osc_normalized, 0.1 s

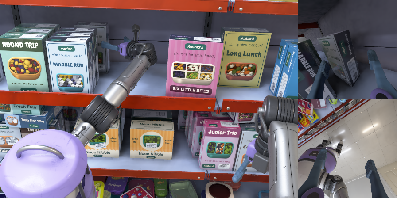R 409 -260 1439, 0 0 -100, 0 -100 0, 100. L 601 529 1564, 5 100 -3, 100 -5 0, 100. Camera -137 -431 1944, 62 63 -47, 72 -69 3

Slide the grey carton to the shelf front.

[0.000, 0.000, 0.000, 0.000, 0.000, 0.000, -1.00, -0.002, 0.008, -0.005, 0.000, 0.000, 0.000, -1.00]
